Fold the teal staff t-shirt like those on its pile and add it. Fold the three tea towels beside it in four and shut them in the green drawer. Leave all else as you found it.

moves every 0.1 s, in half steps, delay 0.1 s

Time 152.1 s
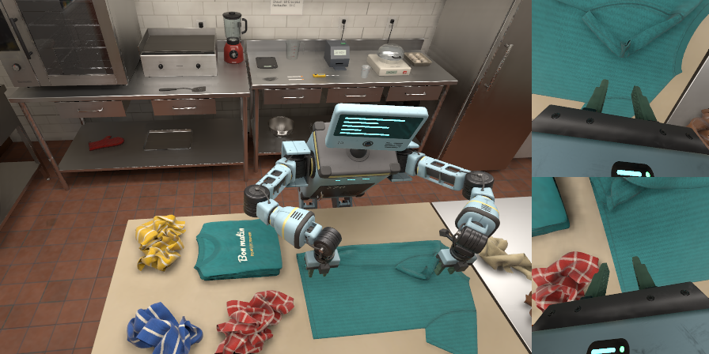C542 R551764412500600506599500511042e495716459 L671763416499600505599500511042e710711478

R501494490 L501496499493500499500
hold
R500502500500500500500
R500502500 L500500500
hold
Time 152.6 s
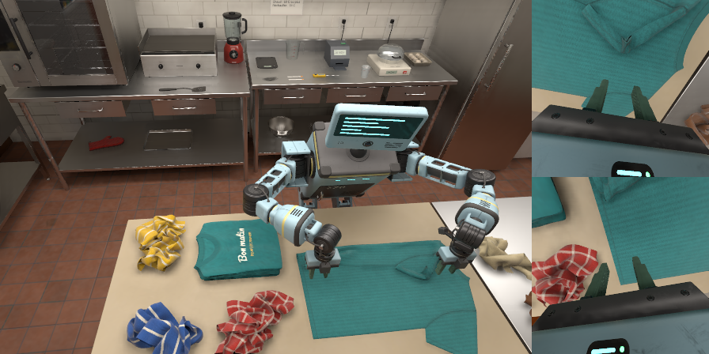C542 R552762410500600500599500511042e495716459 L672762415500600500599500511042e712710480

hold
R500500497500492500497 L500500494497500500500
R500502492500484500500e503496500 L503500489493500499497
R501502487500476500500 L504502482490500499500e499494501
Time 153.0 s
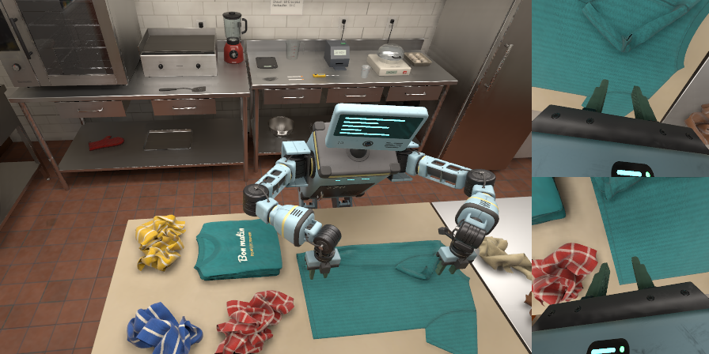C542 R551763409500600500599500515039e495716459 L672762414500600499599500511042e712710480

R500500483500470500500 L504502476489500500500
R499502480500466500500 L502502472487500499500
R501506479500466503500 L503506470486500498500
R501506479500466503500 L505506466487500499500
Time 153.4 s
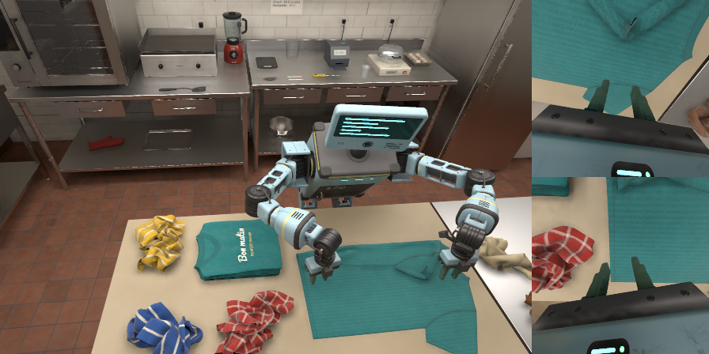C542 R551763405500600500593500537039e497716458 L672763409501599490599500511039e712709480

R501506479500466500500 L506508464487500499500
R501508476500466500500 L505508463487500499500
R499510475500466500497 L506510462487500499500
R499512475500466500500e515502493 L507510460486500498500
